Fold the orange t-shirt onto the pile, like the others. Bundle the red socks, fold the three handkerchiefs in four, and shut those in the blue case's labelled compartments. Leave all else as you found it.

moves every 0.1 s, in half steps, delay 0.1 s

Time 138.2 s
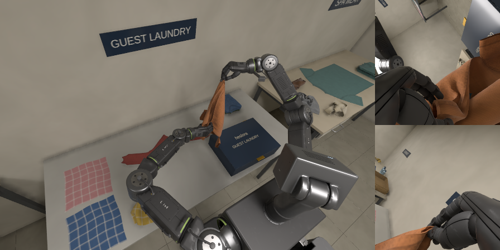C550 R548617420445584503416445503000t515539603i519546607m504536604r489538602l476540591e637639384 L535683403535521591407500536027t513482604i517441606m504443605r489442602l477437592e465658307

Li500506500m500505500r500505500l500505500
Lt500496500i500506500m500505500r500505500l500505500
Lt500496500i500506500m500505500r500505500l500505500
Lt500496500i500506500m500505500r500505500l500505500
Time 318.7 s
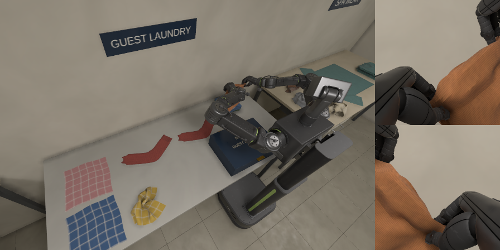C550 R615695518459586531440449561000t514532604i518545606m503544607r490538603l477540592e724672499 L585695501494586551522551417001t514469604i518455606m503456606r490461603l477460592e545655403

R514516556514500515500 L514516556520500505500
R514518556514500515500 L511518557520500505500e517536551
R514518559514502515500 L510520559520500505500m502516491e519536550
R514520559515502513500 L510520559520500505500
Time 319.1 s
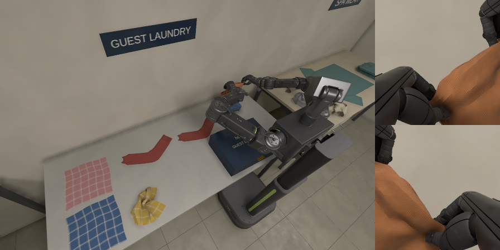C550 R617698529452579538444439557000t514532604i518546606m503544607r490538603l477540592e728677498 L587698512492579560520560423000t514469604i518455606m503456606r490461603l477460592e548661412

R513520558514502515500 L510520559520500505500
R511524557514500515500 L508522558520500505500
R507526555514500515500 L505526556521500508500
R504530553517502514500e493550496 L501530554523500509500
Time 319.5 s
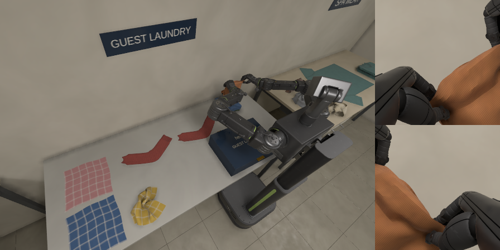C550 R619701539447572544450431552000t514532604i518546607m503544607r490538603l477540592e729683497 L589701522490573568518568429000t514468604i518455606m502456607r490461603l477460592e551667418

R499532553519502515500e486554496 L499534553524498507500
R496536551520502516500 L498536552524498507500
R496538551519502518500 L496538551524498507500
R496538551518502517500 L496538551526498508500e541560537
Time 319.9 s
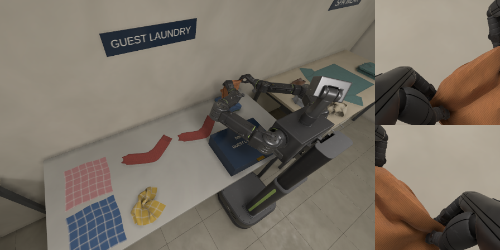C550 R619707550441561553457421544000t514532604i518546607m503544607r490538603l477540592e727695496 L589708533486562578515579440000t514468604i518455606m502456607r490461603l477460592e557680426

R496538551518502517500 L494538550526498508500i495531482
R495536548520502516500 L495536548526498508500
R497536545519504515500e455580478 L495534545524498507500
R499532538515504513500e455564481 L496530539519498507500
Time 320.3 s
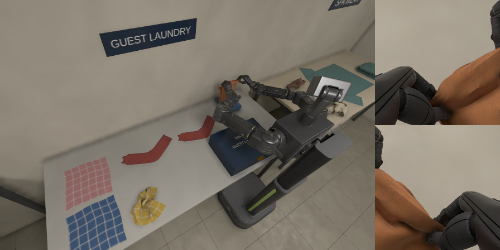C550 R618713559436550558465414536000t514533604i518546607m503544607r490538603l477540592e723706494 L588714542483550585512586451000t514468604i519455606m502455607r490461603l477460592e563687431

R498526531513502510500 L496524530516498505500
R498514520 L499514518
R499506506505500503500 L499506506
L498500499502500501500
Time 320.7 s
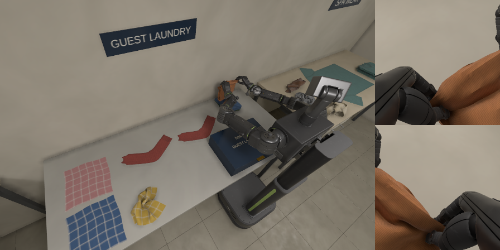C550 R618718566434541562471409529000t514533604i518546607m503544607r490538603l477540592e716714491 L588718549481541589510591460000t514468604i519455606m502455607r490461603l477460592e571695435

L498498496502500501500
hold
R499496497500502500500
hold
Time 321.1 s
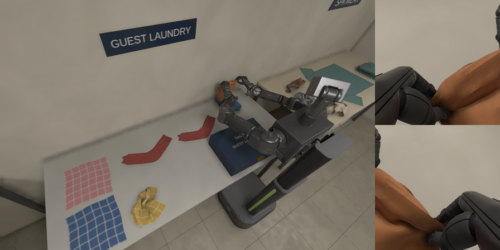C550 R618719566433541563472409529000t514533604i518546607m503544607r490538603l477540592e716715491 L588718549481541589510591461000t514468604i519455606m502455607r490461603l477460592e571695435

hold
hold
hold
hold
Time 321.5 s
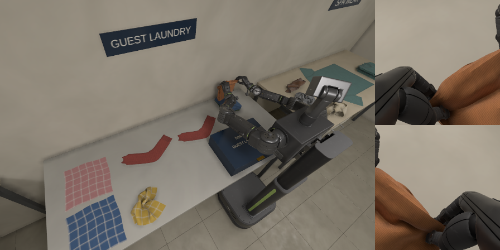C550 R618718566434541563472409529000t514533604i518546607m503544607r490538603l477540592e716715491 L588718549481541589510591461000t514468604i519455606m502455607r490461603l477460592e571695435

R499496495 L499496497
hold
hold
hold
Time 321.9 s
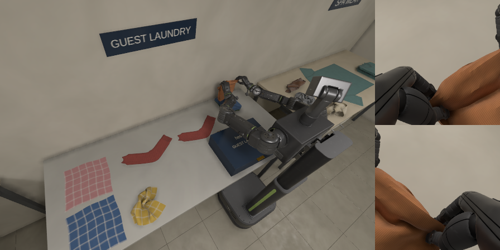C550 R618718566434541563472409529000t514533604i518546607m503544607r490538603l477540592e716715491 L587718549481541589510591461000t514468604i519455606m502455607r490461603l477460592e571695435

hold
hold
L499496495
hold
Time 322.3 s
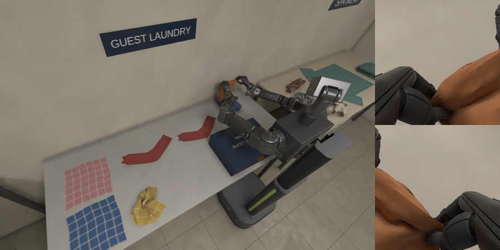C550 R618718566434541563472409529000t514533604i518546607m503544607r490538603l477540592e716715491 L588718549481541589510591461000t514468604i519455606m502455607r490461603l477460592e571695435

hold
L499498497
hold
hold
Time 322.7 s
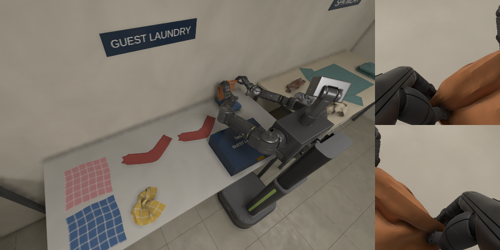C550 R618718566434541563472409529000t514533604i518546607m503544607r490538603l477540592e716715491 L587718549481541589510591461000t514468604i519455606m502455607r490461603l477460592e571695435

hold
hold
hold
R500504496e496506500 L500504496e505504503
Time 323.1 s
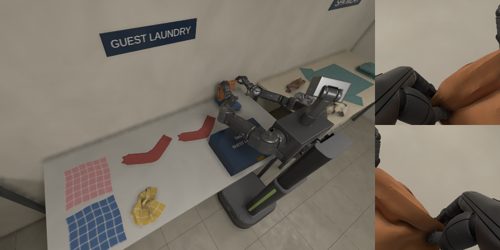C550 R618718566434541563472409529000t514533604i518546607m503544607r490538603l477540592e716715491 L587718549481541589510591461000t514468604i519455606m502455607r490461603l477460592e571695435

R500518496e496520500 L500518496e505518503
R500532496e496534500 L499530497e503532502
R499536497e496540502 L499536497e503540502
R499526497e496530502 L499526497e502530501
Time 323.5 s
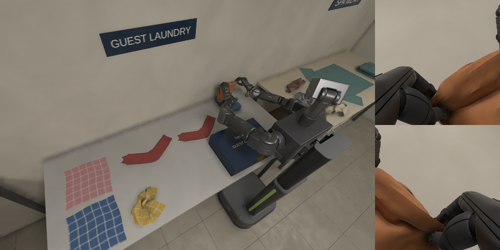C550 R618722566434541563472409529000t514533604i518546607m503544607r490538603l477540592e716717491 L587722549481541589510591461000t514468604i519455606m502455607r490461603l477460592e571697435

hold
hold
hold
hold
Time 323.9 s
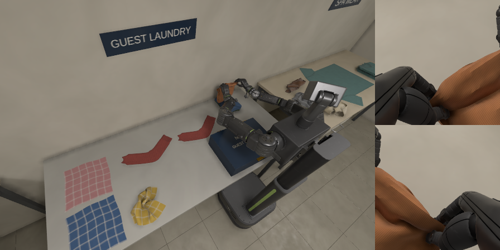C550 R618725566434541563472409529000t514533604i518546607m503544607r490538603l477540592e716721491 L587724549481540589510591461000t514468604i519455606m502455607r490461603l477460592e571701435

hold
R497498498502500501500 L496498502
R495498501502502501500 L492498509502502501500
R492498507503504502500 L489500519504504500500
R490498510503506502500 L484502523506506501500
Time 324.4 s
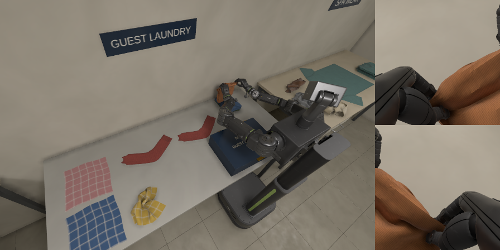C550 R618725566434540563472408529000t514533604i518546607m503544607r490538603l477540592e715721491 L587725550481540590510591461000t514468604i519455606m502455607r490461603l477460592e572701436

R489498512504506505500 L482502527506506501500
R488498514504506505500 L481500528506506501500
R489500515504506505500 L483500529506508501500
R489498515505508503500 L483500529506508501500
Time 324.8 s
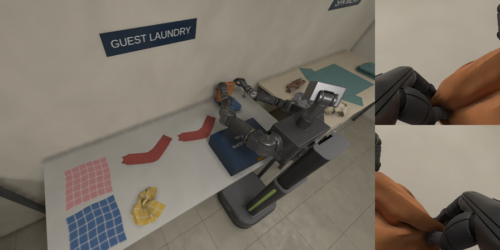C550 R616725569435537566475407528000t514533604i518546607m503545607r490538603l477540592e711722491 L584725555484537592508593464000t514468604i519455606m502455607r490461603l477460592e577703438

R491500511 L486498524
R492498507503506502500 L489498515503502499500
L494498506
L497498498502500501500
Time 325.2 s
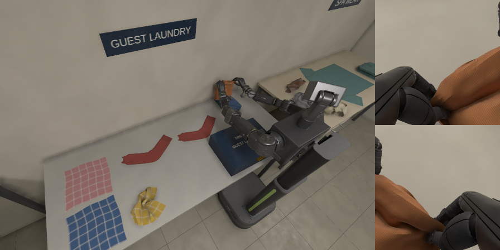C550 R614725572437535570478406527000t514533604i518546607m503545607r490538603l477540592e706722492 L582725561488535593506594466000t514468604i519455606m502455607r490461603l477460592e589706443

hold
hold
hold
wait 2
R501504494 L504502489
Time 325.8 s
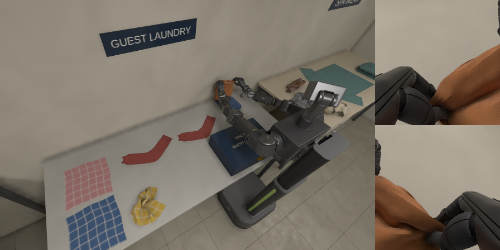C550 R614725572438534570478406526000t514533604i518546607m503545607r490538603l477540592e706722492 L581726561488534593505594466000t514468604i519455606m502455607r490461603l477460592e590707443

R502508492500498500500 L506506485498500499500
R505514491 L507512481498498499500e476512486
R506514490500496500500 L508512479498498499500e474516485
R508514486 L510514476498496499500
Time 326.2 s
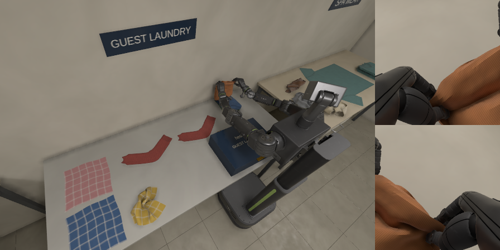C550 R614727572437534570478406526000t514533604i518546607m503545607r490538603l477540592e707723491 L582727560488535593506594466000t514468604i519455606m502455607r490461603l477460592e587707442

R508512482500496500500 L512510475498498499500
R509510480499496497500 L514510471497498498500
R510506478 L514508471496498500500
R510506478498496496500 L515506470496496500500
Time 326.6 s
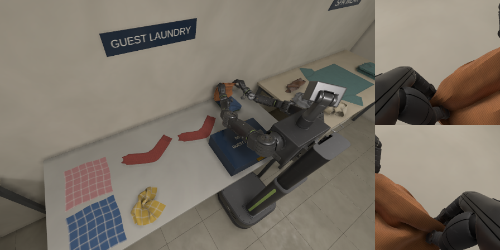C550 R616730570436535568477406526000t514533604i518546607m503545607r490538603l477540592e709723491 L584730557486536592507593464000t514468604i519455606m502455607r490461603l477460592e581709439

R510506476 L515506470
R511506477497496498500 L515504470498498499500
R511506477 L514506471497498498500
R511506477497498498500 L514506471494498499500
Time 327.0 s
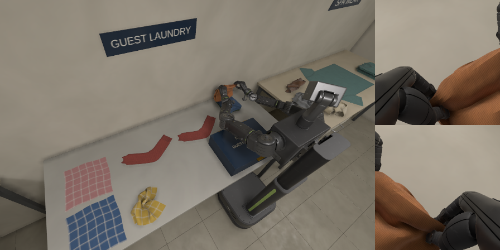C550 R618731566435537567475407527000t514533604i518546607m503545607r490538603l477540592e713724490 L587731552484538591508592462000t514468604i519455606m502455607r490461603l477460592e576710435

R511506477498500496500 L514508471494500499500
R511506477496500495500 L514508471494500499500
R511508477496500495500 L513508473494502499500
R510506478496500495500 L513506473494500499500
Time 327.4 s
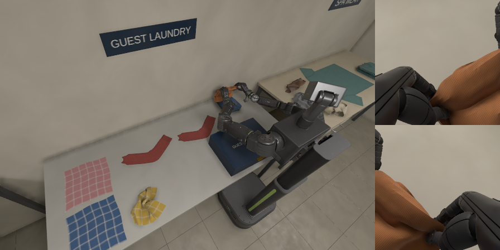C550 R620733562436540565473408530000t514533604i518546607m503545607r490538603l477540592e718726488 L589733547484542589509591459000t514468604i519455606m502455607r490461603l477460592e571711432

R510508478 L512506475494500499500
R509506480497498498500 L513506478494500499500
R507504483 L508504482
R504502489498500499500 L507502488
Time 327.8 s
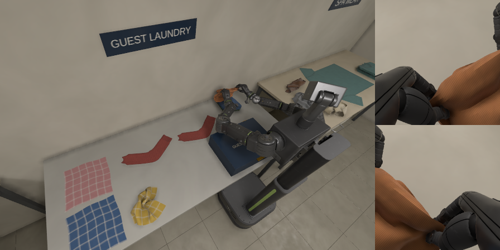C550 R622735559436543564471410531000t514533604i518546607m503545607r490538603l477540592e721726487 L591735543484546587510589455000t514468604i519455606m502455607r490461603l477460592e569712430

hold
hold
hold
hold
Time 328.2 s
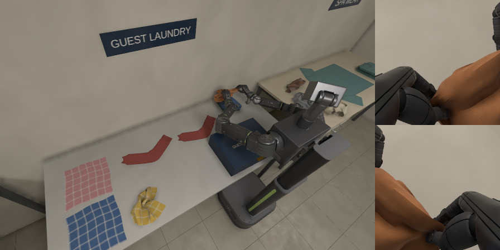C550 R622735558437544564471410532000t514533604i518546607m503545607r490538603l477540592e722726487 L592735542484546587510589455000t514468604i519455606m502455607r490461603l477460592e568712429

hold
R502500492498500499500 L502502492497500498500
R505506487498500496500 L506506485492500498500
R508510482496500495500 L509510480489500496500
R510512478494500494500 L511512477486500496500
R510514478492500493500 L512514475486500496500e490490497
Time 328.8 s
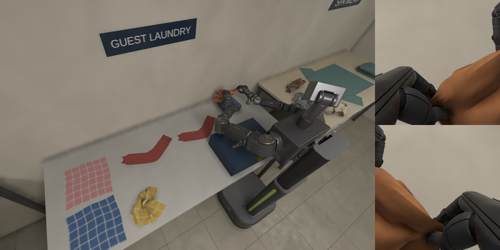C550 R623737556438546563469411534000t514533604i518546607m503544607r490538603l477540592e724726486 L593737540485551585511586450000t514468604i519455606m502455607r490461603l477460592e567712428

R511514477492500493500 L512514475483500497500
R511516477492500493500 L512516475483500497500
R511518477492500493500 L512516475484500495500
R511520477492498493500 L514520476484502495500
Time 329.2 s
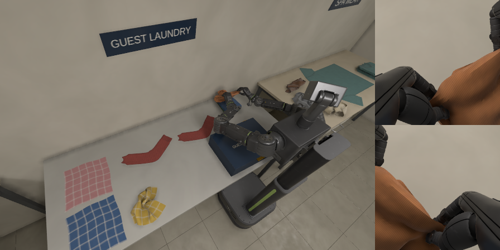C550 R625740553439551561466414538000t514533604i518546607m503544607r490538603l477540592e727725486 L595740536485558580512581443000t514468604i519455606m502455607r490461603l477460592e565710427

R510522478493500492500 L511520477482502494500
R510522478495500493500 L511522477481500496500
R509522480494500494500 L510522478481500496500
R509522480494500494500 L512522479481500496500
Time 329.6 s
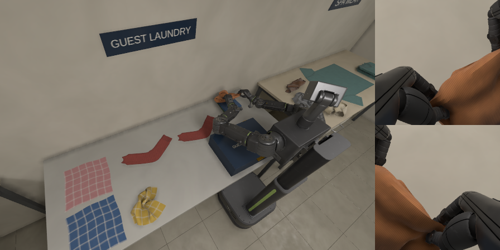C550 R627744549442556559462417541000t514533604i518546607m503544607r490538603l477540592e730724485 L598744532488566574514575435000t514468604i519455606m502456607r490461603l477460592e563710426

R508522482492500493500 L511520481481500496500
R507520483494500494500 L510518483484500495500
R506516485496500495500 L506516485488500497500
hold
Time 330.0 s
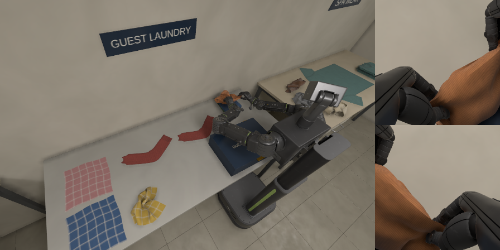C550 R629748546444561556459420545000t514533604i518546607m503544607r490538603l477540592e732724484 L600749529489575565516566427000t514468604i519455606m502456607r490461603l477460592e563709426

hold
hold
hold
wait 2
R501500498
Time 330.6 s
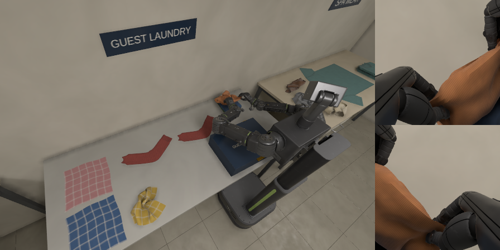C550 R629749545444561556458421545000t514533604i518546607m503544607r490538603l477540592e732724484 L600750528489576564516565425000t514468604i519455606m502456607r490461603l477460592e563709426

hold
hold
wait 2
R500502496498500499500 L502502497497500498500
R501506494497500498500 L503508495494502499500
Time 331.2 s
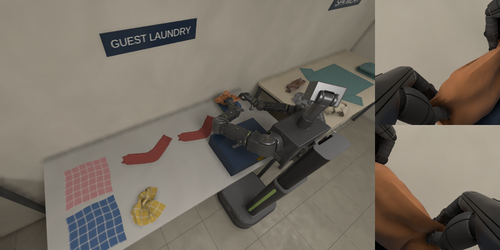C550 R629750546444561556458421545000t514533604i518546607m503544607r490538603l477540592e732724484 L600750528489576564516565425000t514468604i519455606m502456607r490461603l477460592e563709426

R504514493496500495500 L505514491489504498500e500490504
R505520491496500495500 L506520490486504496500e500486507
R506522490494500494500 L507522488484504495500e500488507
R506524490494500494500 L507524488483504497500
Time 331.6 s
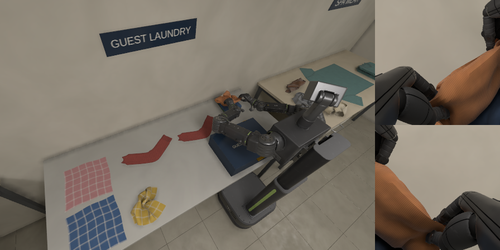C550 R630753544446565554456424548000t514533604i518546607m503544607r490538603l477540592e732724484 L601753527492581558516558420000t514468604i519455606m502456607r490461603l477460592e563707427

R506524490494500494500e501494503 L507524488483504497500
R506524490494500494500 L508522491483504497500
R505518491494500494500 L505518491486504496500
R505516491 L504514493489504498500
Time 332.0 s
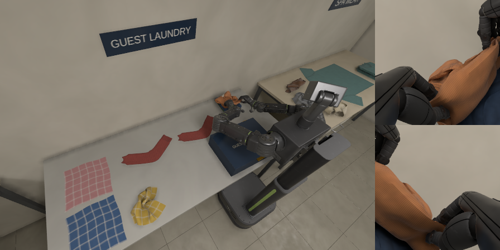C550 R631758543448568551454427551000t514533604i518546607m503544607r490538603l477540592e733724484 L603758525495587550515550414000t514468604i519454607m502456607r490461603l477460592e563706427

L503508495494502499500
hold
L499500497
hold
hold
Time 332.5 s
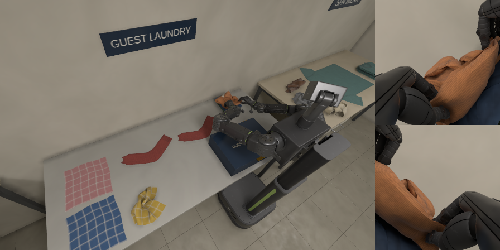C550 R632759542449569551453428551000t514533604i518546607m503544607r490538603l477540592e733724484 L603759525496588547514547413000t514468604i519454607m502456607r490461603l477460592e563706428

hold
hold
L499500497
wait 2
R500504496 L501500498
R501508494
R501512491
R501510491
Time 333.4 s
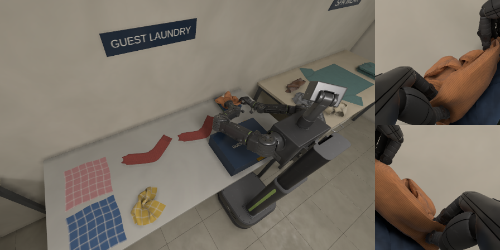C550 R632760542449569551453428551000t514533604i518546607m503544607r490538603l477540592e733725483 L603759525496588547514547413000t514468604i519454607m502456607r490461603l477460592e563706428

R502506492
hold
hold
R499500497
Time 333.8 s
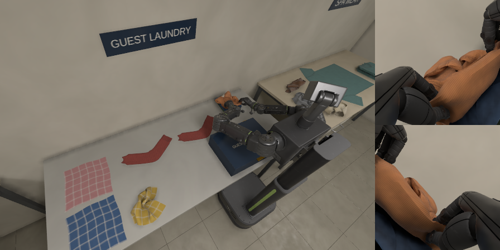C550 R632761541449569551453428551000t514533604i518546607m503544607r490538603l477540592e733725483 L603759525496588547514547413000t514468604i519454607m502456607r490461603l477460592e563706428

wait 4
Rt504534479i497477488m501488493r499504500l499503500
Rt501513494i499496498m500500497r499509500l498510501
Rt499494500i499507499m500509498r500513500l499515501
Rt499490501i499509499m500511499r500513500l500514500
